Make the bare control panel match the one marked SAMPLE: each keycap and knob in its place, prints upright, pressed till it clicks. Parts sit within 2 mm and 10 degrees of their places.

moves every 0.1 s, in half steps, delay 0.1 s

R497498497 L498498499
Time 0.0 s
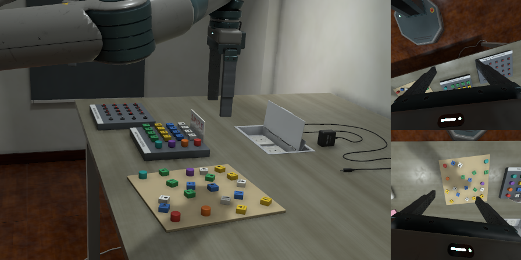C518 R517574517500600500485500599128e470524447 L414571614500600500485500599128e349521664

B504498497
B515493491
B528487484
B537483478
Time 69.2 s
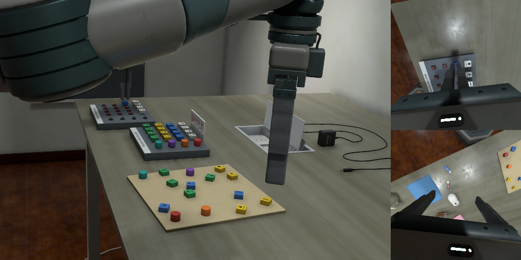C518 R533567416500600500522500598128e465519368 L441622707500600500595500530009e372541658

hold
L498504499
L498510499
L498516499
L497516498
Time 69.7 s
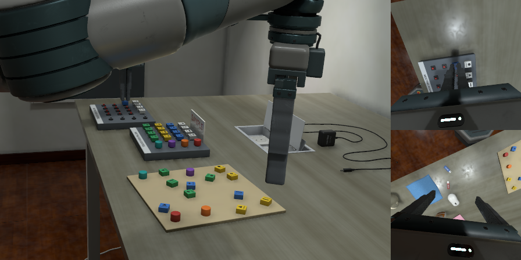C518 R533567416500600500522500598128e465519368 L441624707500600500595500530009e372542658

L500516497
L498520499
hold
hold
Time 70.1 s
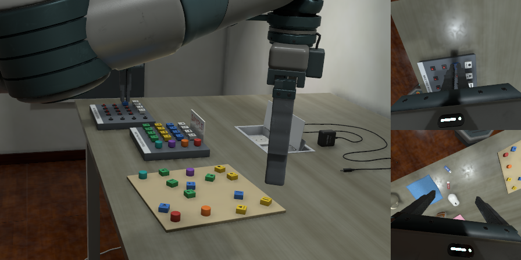C518 R532567416500600500522500598128e465519368 L441624707501600500595499530009e373542658

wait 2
L498500496
L500482490
L506468462500496500500
L514456431500490500525
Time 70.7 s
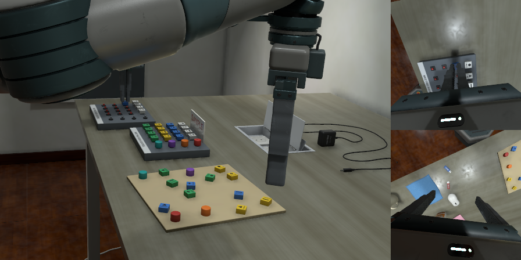C518 R533567417500600500522500598128e465519368 L441624707500600500595500530009e371541658

L521454394500484500500
L528464371500480500500
L533472355500478500500
L534480346498478499500
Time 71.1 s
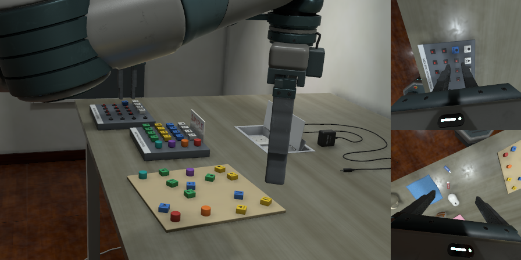C518 R533567416500600500522500598128e465519368 L445617690500600501592500538034e366540658

L534482339498478499500
L534486336497476500500
L536486337497476500500
L537490336497476500500
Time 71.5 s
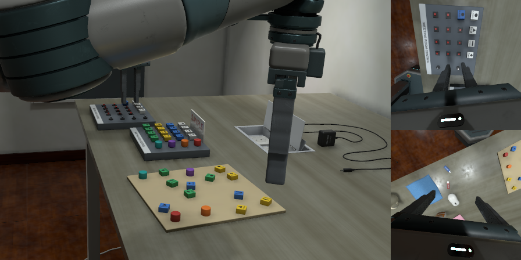C518 R533567416500600500522500598128e465519368 L451615664500600501586499550034e367540658

L537492336497476500500
L535492335497476500500
Re502502504 L535494335497476500500e584502497
L537494336497476500500
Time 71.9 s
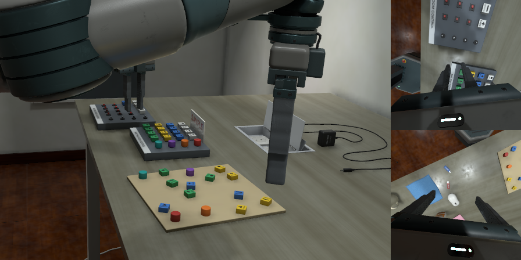C518 R533567416500600500522500598128e465519368 L457613637500600501578499562034e377541658

L538494334497476500500
L538494331498476499500
L535498335498476499500
L534500336497476500500
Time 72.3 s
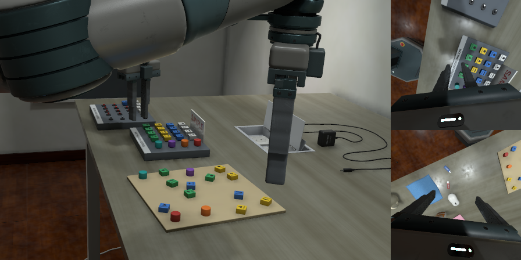C518 R533567416500600500522500598128e465519368 L464613610500600501569499572034e396541656

L534500336497476500500
L536500337497476500500e651506440
L536502337500476500500e654502430
L536504337500476500500e653504417
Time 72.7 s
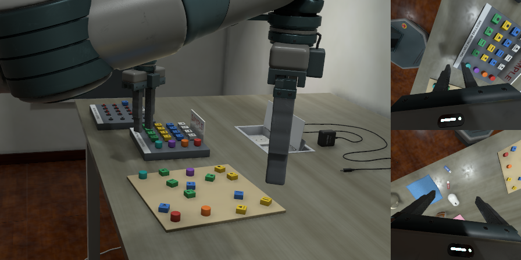C518 R533567416500600500522500598128e465519368 L470613582500600501558499581034e421542647

L534504336498476499500e647508405
L536504337498476499500e641510397
L535506339497478500500e634510383
L535510339497478500500e626514374
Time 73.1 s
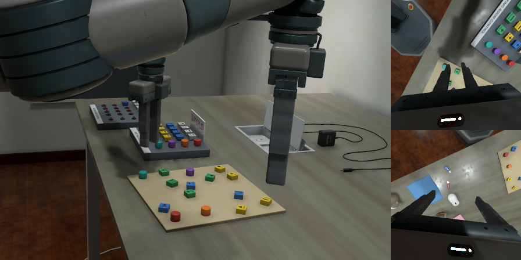C518 R533567416500600500522500598128e465519368 L477614555500600501546499589034e445543630

L535508339498476499500e616516367
L533514341498476499500e605516361
L533516345498476499500
L532518352498478499500
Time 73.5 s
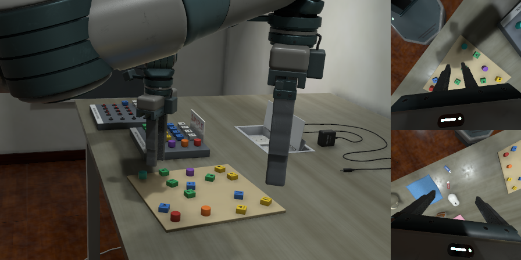C518 R533567416500600500522500598128e465519368 L483617528499600501534499594034e464545607

L528524369498480499500
L524530391498482499500
L514536428498486499500
L507536463497490498500
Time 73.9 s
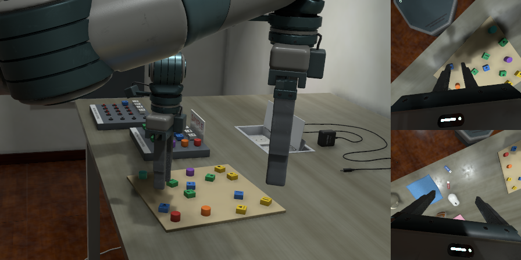C518 R533567416500600500522500598128e465519368 L488621507499600501522499597034e473549588

L501528488
L500518497
hold
hold
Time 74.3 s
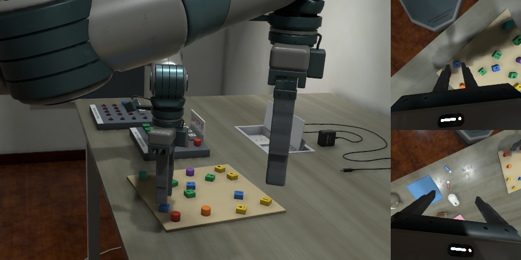C518 R533567416500600500522500598128e465519368 L489626504500600500519500598034e473552587

hold
hold
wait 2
L498498503
L498500506
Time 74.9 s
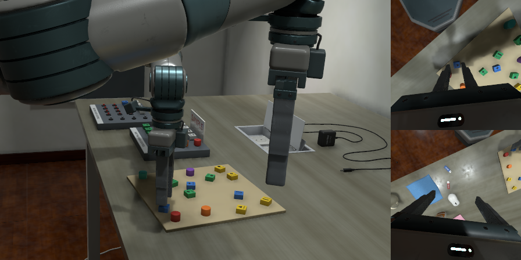C518 R533567416500600500522500598128e465519368 L489626504500600500519500598034e473552587

hold
hold
hold
hold
L499510504
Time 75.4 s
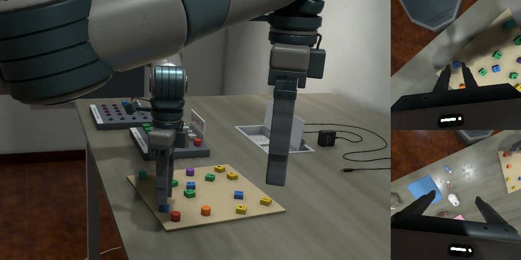C518 R533567416500600500522500598128e465519368 L489626504500600500519500598034e473552587

L501522506
L501530506
L499530504
L498522503
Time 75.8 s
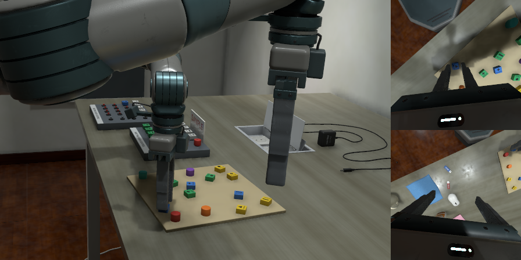C518 R533567416500600500522500598128e465519368 L489630505500600500519500598034e472555588

L499512502
hold
L497500500501500498466
hold
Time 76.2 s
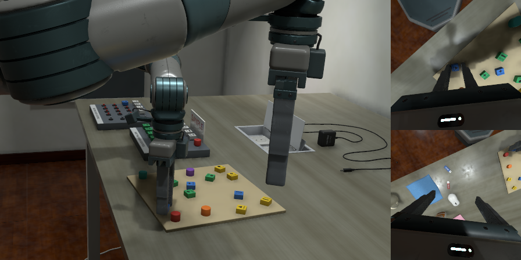C518 R533567416500600500522500598128e465519368 L489632505500600500519500598020e472556588

hold
hold
L499496502
L499484502
L498466506
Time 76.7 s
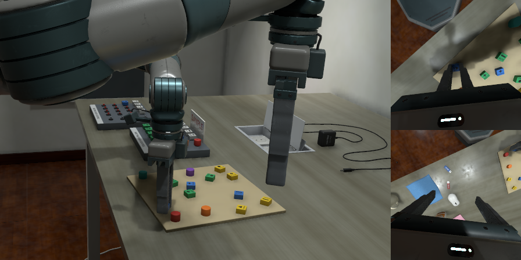C518 R533567416500600500522500598128e465519368 L489632505500600500519499598021e472555587

L492448524500504500500e496462522
L486434549500508500500
L477434585499516502500
L471438613499520502500
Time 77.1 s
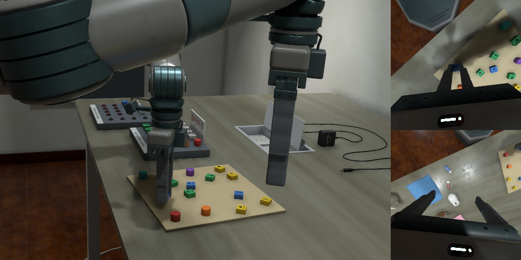C518 R533567416500600500522500598128e465519368 L488624509501600500522499598022e470549594

L467448639500524503500
L463456654502524501500
L459464663502526501500
L456470667502526501500e386478637
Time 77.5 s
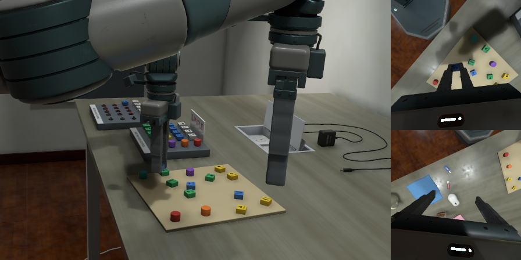C518 R533567416500600500522500598128e465519368 L482615532500600500535500594022e457544617

L458474668502526501500e376476630
L458480668502524501500
L458484668502524501500
L458484668502524501500
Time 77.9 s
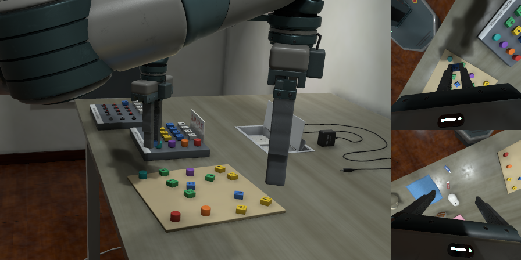C518 R533567416500600500522500598128e465520368 L476611560500600500549500587022e434541639

L458486668502526501500
L458490668502526501500e349494573
L458492668503526500500e352494559
L458494668503524500500e356494547
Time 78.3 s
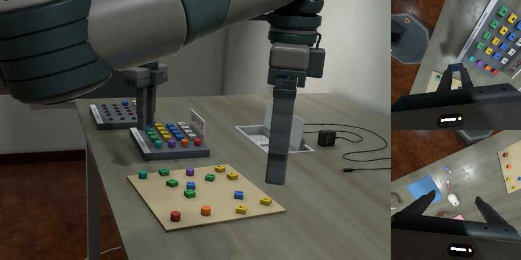C518 R533567416500600500522500598128e465519368 L469609589500600499561501579022e408540652

L458494668503524500500
L458496668502526501500
L458498668502526501500
L458500668503526500500
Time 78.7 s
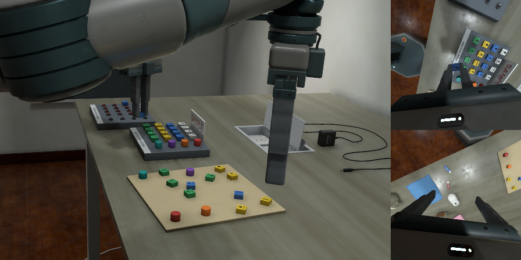C518 R533567416500600500522500598128e465519368 L462609617500600499572501569022e385540657

L456500667501526498500
L456502667501526498500
L458504668503524500500
L459506666503524500500
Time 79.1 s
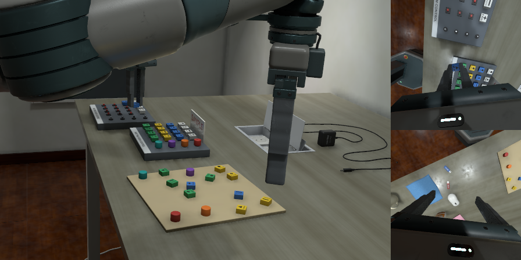C518 R533567416500600500522500598128e465519368 L455609645500600499582501558022e370540658

L459508666503526500500
L460510665503526500500
L462514659504526498500e493506500
L464518650504524498500
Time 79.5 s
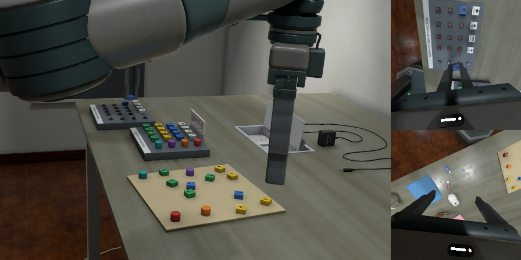C518 R533567416500600500522500598128e465519368 L449611673500600499589501545022e365539658

L468524631503522500500
L473528607503520500500
L483534570503516500500
L493534537503512500500
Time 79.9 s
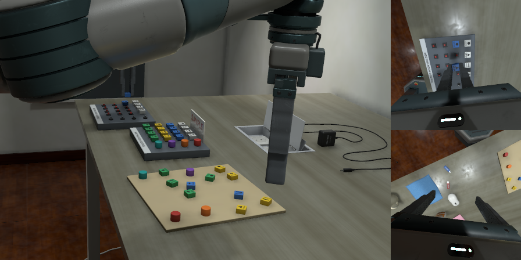C518 R533567417500600500522500598128e465520368 L443616695500600499594501534022e367541658

L498528513
L500518503
hold
hold
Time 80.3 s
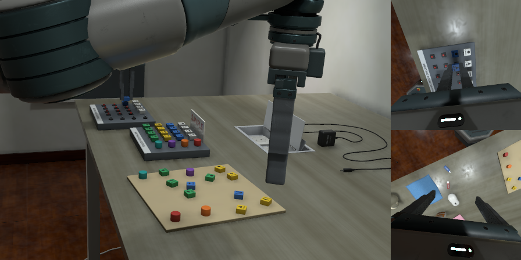C518 R533567416500600500522500598128e465520368 L443620698500600500595500530022e369541658

hold
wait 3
L499496494
hold
hold
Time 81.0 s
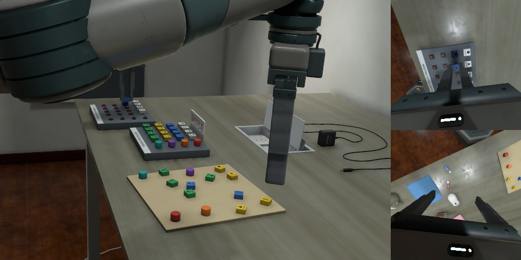C518 R533567416500600500522500598128e465520368 L443621698500600500595500530022e369541658

L498496496
hold
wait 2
L500510497
L501524498
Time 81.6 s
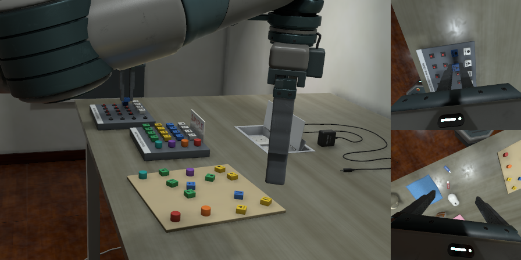C518 R533567416500600500522500598128e465520368 L443621698500600500595500530022e369541658

L501530498
L501524498
L500514497
L500506497
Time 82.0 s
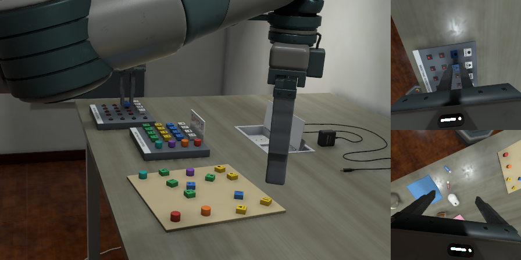C518 R533567416500600500522500598128e465520368 L444626698500600500595500530022e370542658

hold
L498500499500500500510
L498500499500500500507
hold
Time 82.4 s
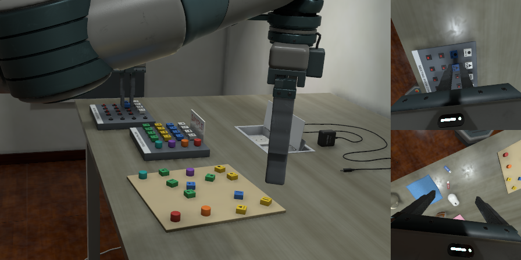C518 R533567416500600500522500598128e465520368 L444626698500600500595500530030e370542658

hold
L497494498
L497482498
L498470499
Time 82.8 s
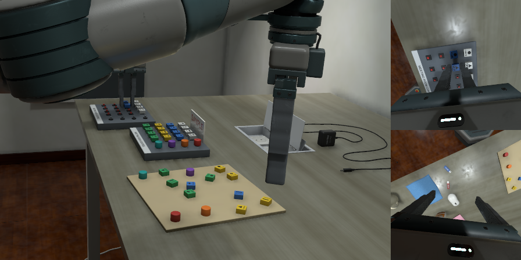C518 R533567416500600500522500598128e465520368 L443626698500600500595500530029e370542658

L498470499
hold
hold
hold
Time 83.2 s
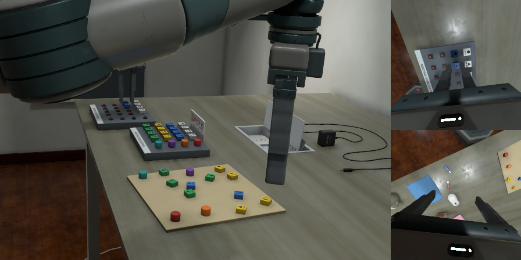C518 R533567416500600500522500598128e465520368 L443622698500600500595500530029e369541658

L498496499500500500481
hold
hold
hold
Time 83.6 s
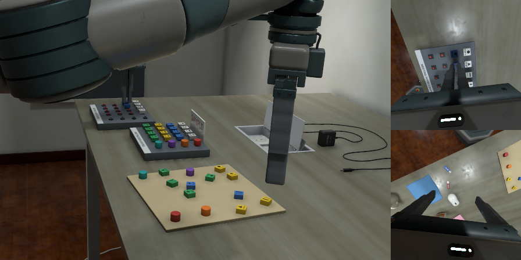C518 R533567416500600500522500598128e465520368 L443622698500600500595500530009e369541658

L500498497
L500504497
L498510499
L498516499
L498516499
L498516499
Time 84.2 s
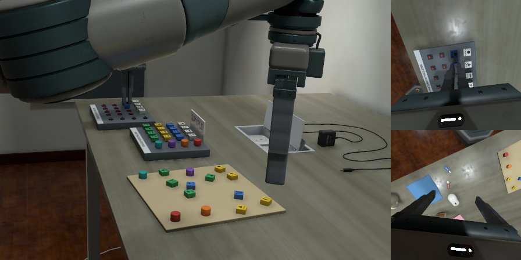C518 R533567416500600500522500598128e465520368 L443624698500600500595500530009e370541658

L498520499
hold
hold
hold
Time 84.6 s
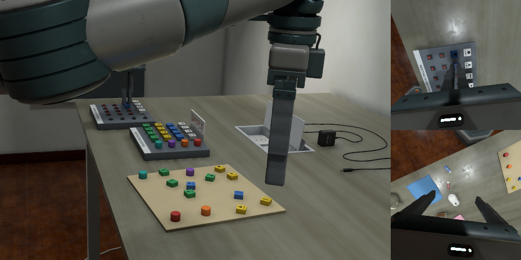C518 R533567416500600500522500598128e465520368 L443624698500600500595500530009e370541658

L498500496
L502482491
L515466466500496500500
L529454437500490500525
L546454404500482500500
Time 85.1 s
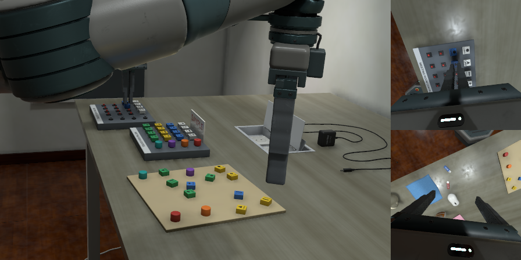C518 R533567417500600500522500598128e465520368 L446621694500600500595500532013e369541658

L557462383500478500500
L567472368500476500500
L571478361500474500500
L574482356498474499500
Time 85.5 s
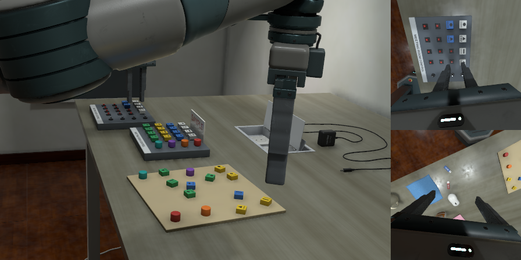C518 R533567416500600500522500598128e465520368 L457616673500600501590500545034e373541658

L573484355498474499500
L574486353498474499500
L574488353498472499500e590508492
L572490352497472500500e600506487
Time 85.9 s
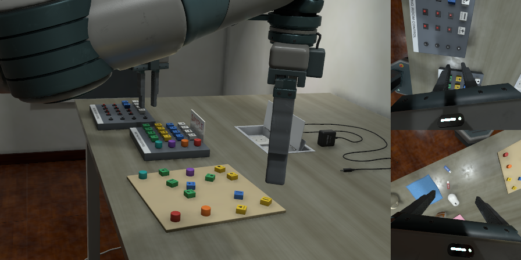C518 R533567416500600500522500598128e465519368 L469614649500600501581499558034e384543657

L574492353497474500500e609504481
L574494353500474500500
L574494353500474500500
L572496352500474500500
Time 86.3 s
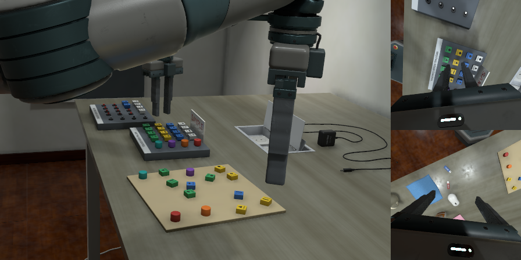C518 R533567416500600500522500598128e465520368 L482613624500600501571499570034e402544654

L574496353498474499500
L575498351498474499500e630508442
L574500353498472499500
L574500353498472499500
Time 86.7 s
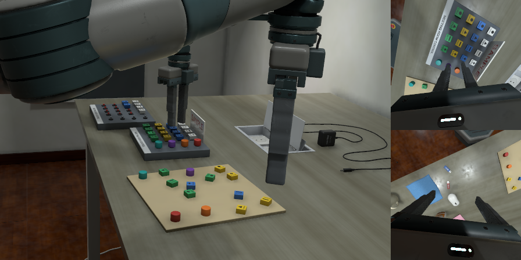C518 R533567416500600500522500598128e465519368 L495613600500600501560500580034e423545645

L574502353498474499500
L574502353500474500500
L572504352500474500500e619508399
L572506352498474499500e611508393
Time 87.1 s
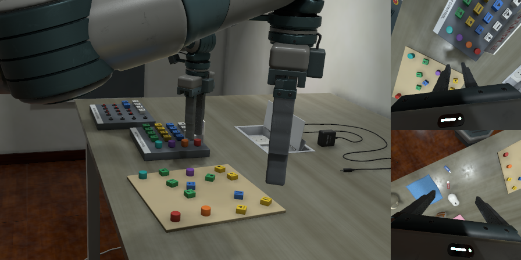C518 R533567416500600500522500598128e465519368 L508614575499600501546500589034e444547631

L573508355500474497500e607504385
L573510355500474497500
L573514355500474497500
L572516359498474499500
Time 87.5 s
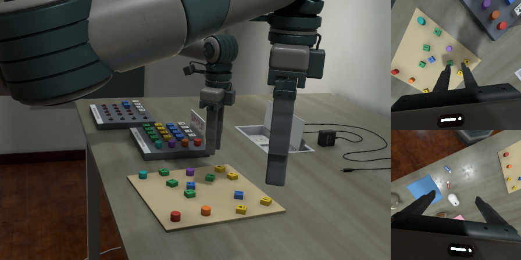C518 R533567416500600500522500598128e465520368 L521615551500600501532500595034e461548611

L567522366498474499500
L560528382500476497500
L548534401500480497500
L532536437500484497500e528516426
